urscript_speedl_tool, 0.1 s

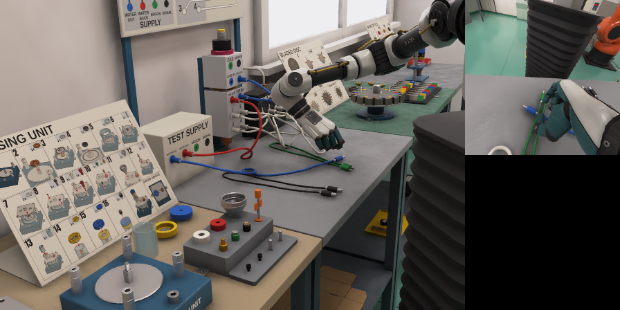R 279 497 1400, 35 91 23, 56 0 -83, 12, tips 17 28 106, 18 67 107, 7 43 75, -10 40 66, -21 39 60. Base. Camera 548, -1 34 94, 100 4 0

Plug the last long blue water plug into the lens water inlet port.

speedl(in_tool([0.000, 0.007, 0.054, 0.00, 0.04, 0.00]), a=5)
rq_move(221)
set_thumb([0.000, 0.000, 0.000])
set_index([0.000, 0.000, 0.000])
set_middle([0.000, 0.000, 0.000])
set_ring([0.000, 0.000, 0.000])
set_little([0.000, 0.000, 0.000])
set_base([0.000, 0.000, 0.00])
